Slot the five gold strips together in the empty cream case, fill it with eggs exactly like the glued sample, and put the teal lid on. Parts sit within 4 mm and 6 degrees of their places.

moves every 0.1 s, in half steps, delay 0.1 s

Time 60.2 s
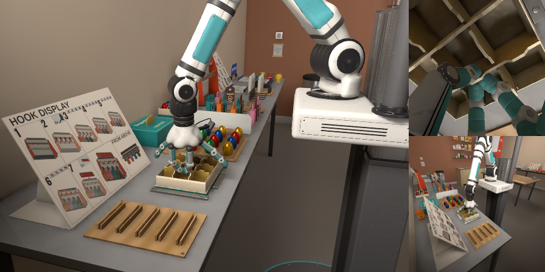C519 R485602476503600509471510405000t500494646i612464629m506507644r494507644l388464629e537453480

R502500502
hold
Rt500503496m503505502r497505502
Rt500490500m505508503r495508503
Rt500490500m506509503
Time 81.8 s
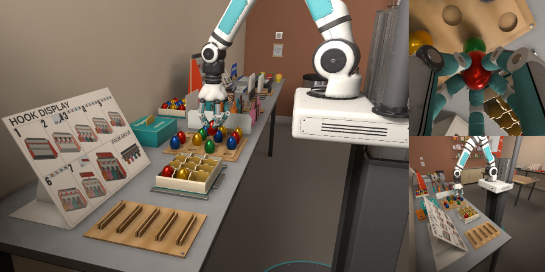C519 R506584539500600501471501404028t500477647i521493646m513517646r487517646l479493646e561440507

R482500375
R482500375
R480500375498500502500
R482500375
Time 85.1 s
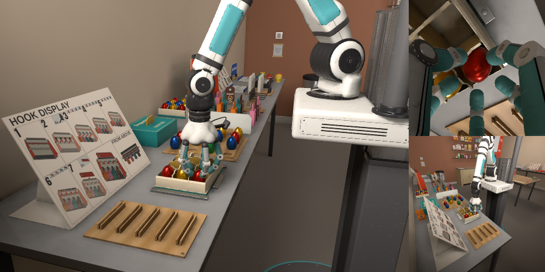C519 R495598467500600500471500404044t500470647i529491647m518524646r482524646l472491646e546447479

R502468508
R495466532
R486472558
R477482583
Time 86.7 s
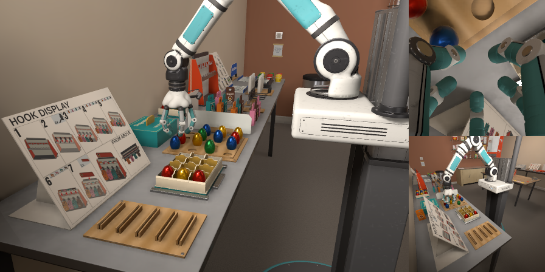C519 R474591539500600500472500404051t500467647i532490647m520527647r480527647l469490646e539454513

R491518540
R497512518
hold
hold
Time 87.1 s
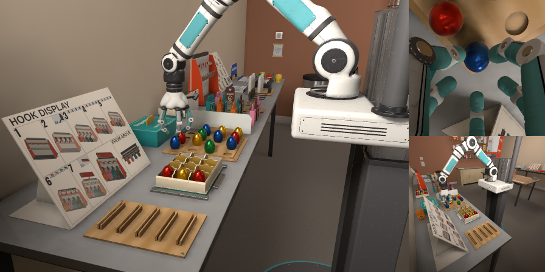C519 R471594549500600500472500404051t500467647i532490647m520527647r480527647l469490646e536459518

hold
R500518498t500502500i498500500m499499500r501499500l501500500
R498536496t500505500i495501500m497496500r503496500l504501500
R498540498t500505500
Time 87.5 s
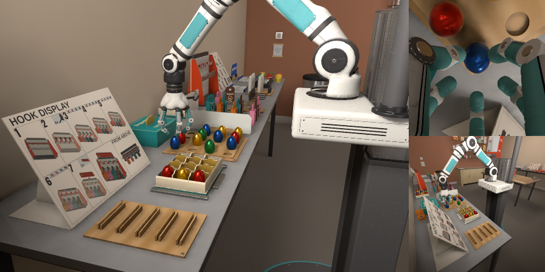C519 R471595549500600500471500404050t500467647i531490647m520527647r480527647l469490646e535460518

R500534500t500505500i495502500m497496500r503496500l504502500
R504520500t500505500i495502500m497496500r503496500l504502500
R502504500t500505500i495502500m497496500r503496500l504502500
Rt500505500i495502500m497496500r503496500l504501500
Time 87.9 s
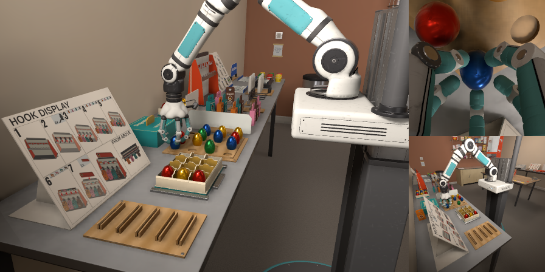C519 R470603548500600500471500404039t500474647i526491647m517523647r484523647l473491646e532464519

Rt500505500i495502500m497496500r503496500l504501500
R502496500t500500499i495502500m497496500r502498500l504501500
R502484500t500499499i500500499m500500499r500500499l504501500
R502466500t500502499i497501499m499498499r502498499l501500500
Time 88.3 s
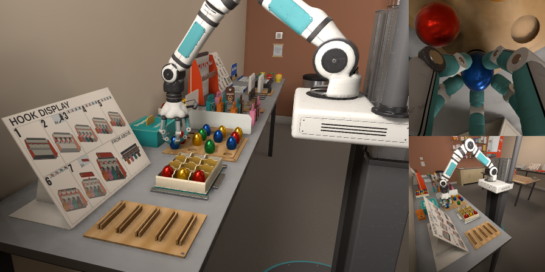C519 R470603548500600500471500404032t500477647i522493648m514520648r485520648l477493647e532464519

R502446496t500506499i493503497m496494497r505494497l505502498
R502434484t500509497i488504495m493490495r507490495l509503495
R505434458t500509496i487504494m492489494r508489494l511503494
R506440428
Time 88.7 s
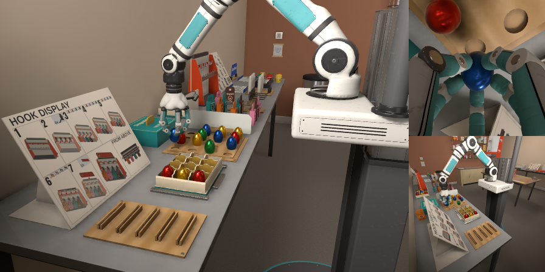C519 R471592547500600500471500404030t500478647i521493647m514519647r486519647l478493647e537458516

R507460404i489504494
R507482390
R509496386t500509496i488504494m492489494r508489494l510503495
R509498386l511503495
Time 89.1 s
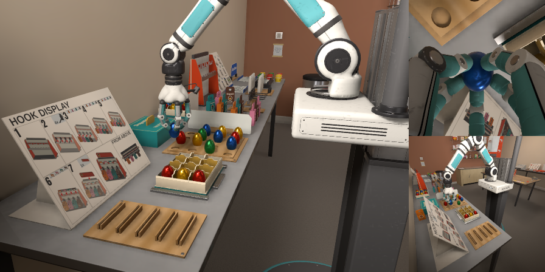C519 R472584527500600501471501404029t500479646i520493647m514519647r486519647l479493646e542450506

R509498388
R509500392
R507504402
R507512414
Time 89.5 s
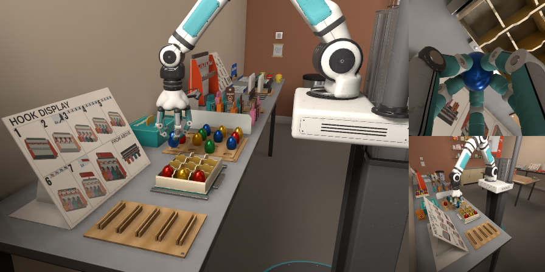C519 R474584502500600501471501404029t500479647i520493647m513518647r486518647l479493646e544447495

R506526434
R505538454
R505542476
R502540494
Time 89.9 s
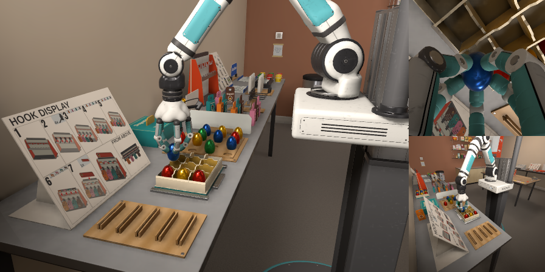C519 R475590487500600501471501404029t500479647i520493647m513518647r486518647l479493646e541449489

R502532502
R502522502
hold
R502500500
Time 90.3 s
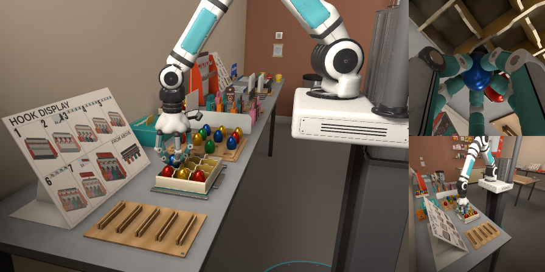C519 R475597486500600500471500404029t500479647i520493647m513518647r486518647l479493646e536453488

hold
Rm491490494r509489494l510503495
Rt500497499i502499500m501502500r499502500l498499500
hold
Rt500497499i502499500m502502500r499502500l498499500
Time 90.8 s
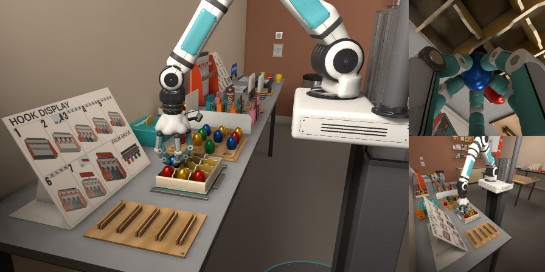C519 R475598486500600500471500404029t500478647i520493647m513519647r486519647l479493646e536453488

Rt500496500i502500500m502502500r499502500l498499500
Rt500495501i502500500l498499500
Rt500495501i502500500m501502500r499502500l498499500
Ri502499500m501502500r499502500l497499500
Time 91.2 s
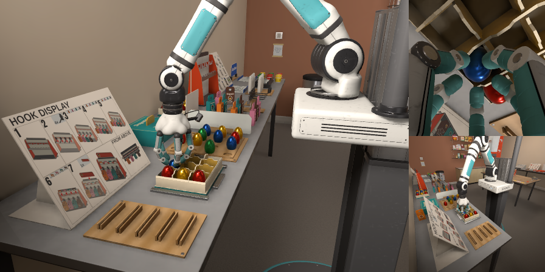C519 R475597486500600500471500404037t500473646i523492647m516521647r484521647l476492646e536453488

Ri502499500m501502500r499502500
Ri502499500m502502500r499502500l497499500
Ri502499500r498502500
Ri502500500l498500500
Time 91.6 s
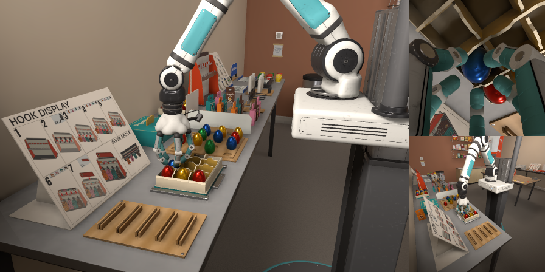C519 R475597486500600500471500404042t500470647i525492647m517523647r483523647l473491646e536453488

Ri502500500r499501500
Ri502500500
R502496502t500499500i503499500m501501500r500501500l499500500
R502484502t500497500i505498500m502503500r498502500l497499500
R506470506
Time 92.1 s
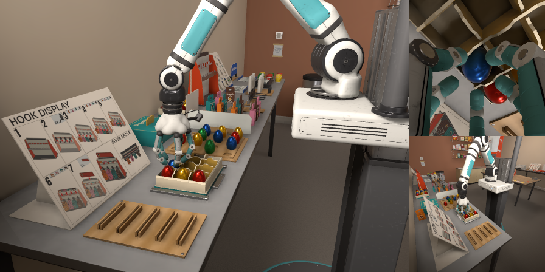C519 R475597486500600500471500404045t500469647i528491647m518525647r482525647l471491646e536453488

R521466523
R537470541
R550480560
R562490574
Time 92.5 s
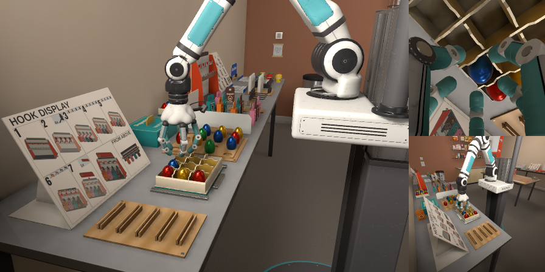C519 R479591490500600500471500404050t500467647i532490647m520527647r480527647l468490646e542448490

R570496582
R573498586
R575498588
R573498588
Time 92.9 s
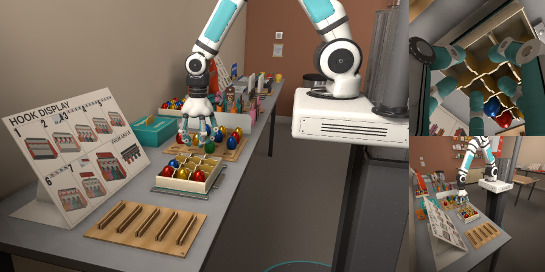C519 R495590510500600500471500404051t500467647i532489647m520527647r480527647l468490646e550443498

R573500588
R573500588
R573498586
R572498584
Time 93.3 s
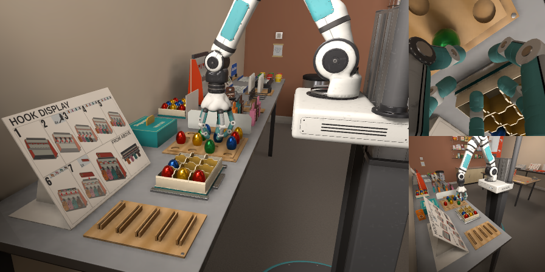C519 R509590527499600500471499404051t500467647i532489647m520527647r480527647l468490646e558441506

R564504578
R554510566
R539514547
R525518529
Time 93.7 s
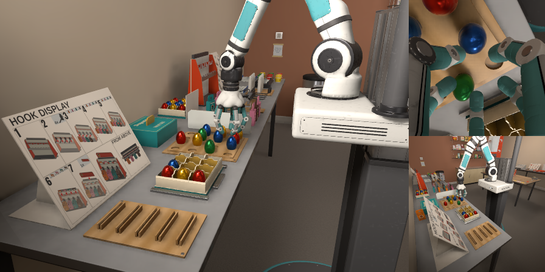C519 R523591546499600500471499404051t500467647i532489647m520527647r480527647l468490646e563440513

R512512514
hold
hold
hold
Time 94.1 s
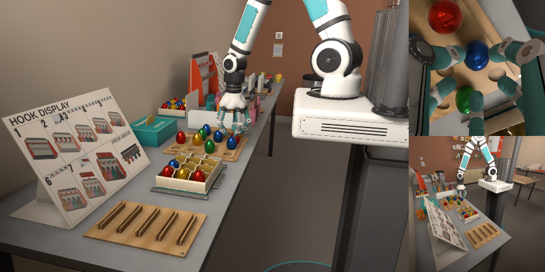C519 R525594548500600500471500404051t500467647i532489647m520527647r480527647l468490646e563442517

hold
R502518502t500502500i497501500m498498500r502498500l501500500
R502538502t500505500i494502500m497495500r504495500l505501500
R502542502t500505500m497495500
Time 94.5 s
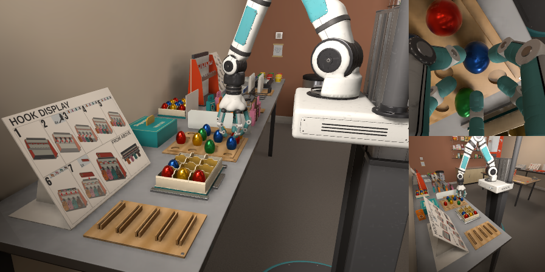C519 R525597549500600500471500404049t500468647i531490647m519526647r481526647l469490646e562442518

R502534500t500505500i494502500m497495500r504495500l505501500
R502518500500500500500t500505500i494502500m496495500r504495500l505502500
Rt500505500i494502500m496496500r504495500l505502500
R502498500t500505500i494502499m496495499r504495499l505502500
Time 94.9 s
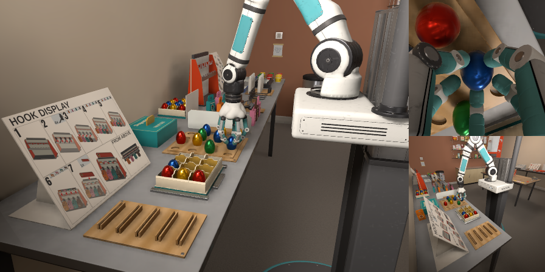C519 R525603549500600500471500404034t500474647i524492647m515520647r485520647l475492647e556447522

Rt500501500i498501499m496495499r501499499l505502500
R502496500m499499499l505502500
R502484500t500504499i495502498m497496498r504495498l503501499
R502468498t500508497i490503496m495493496r507491496l507502496
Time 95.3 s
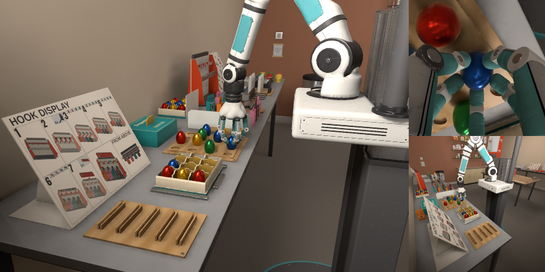C519 R525602549500600500471500404032t500475647i523493647m514519647r486519647l478493648e557446522

R498448494t500511495i485505493m492489493r509488493l511504493
R494434486m492488493r509488493l512504493
R479432461
R464442437
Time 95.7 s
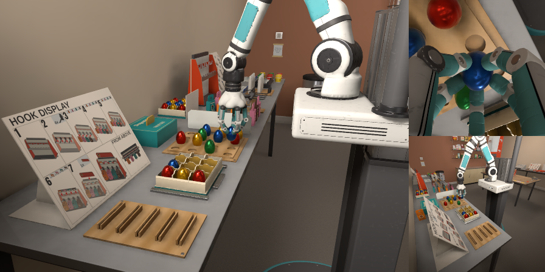C519 R525592547500600500471500404029t500477647i521493647m513518647r487518647l479493646e563441515

R452464417
R445484404
R441496400
R441500400
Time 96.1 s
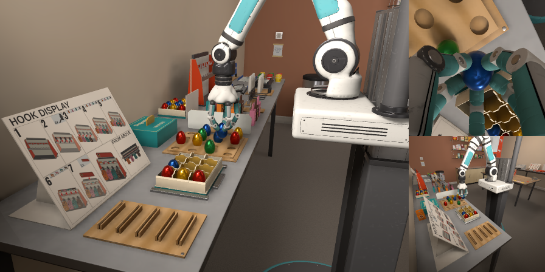C519 R513584527500600501471501404029t500477647i521493647m513518647r487518647l479493646e566437504

R443500400
R441498400
R443500402
R445502404
